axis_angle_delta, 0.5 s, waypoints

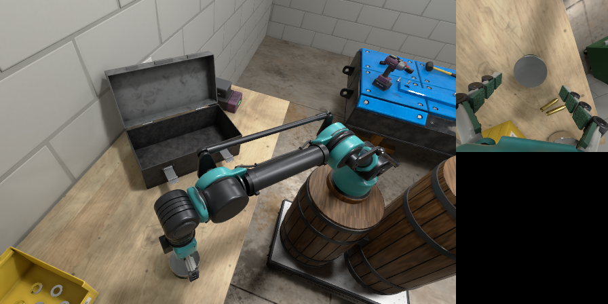R 745 615 102, 0 0 -100, -75 66 0, 116. Camera 608 806 824, 16 -63 -76, -94 -34 8

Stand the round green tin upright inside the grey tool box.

position: 0.2 -0.5 -8.2
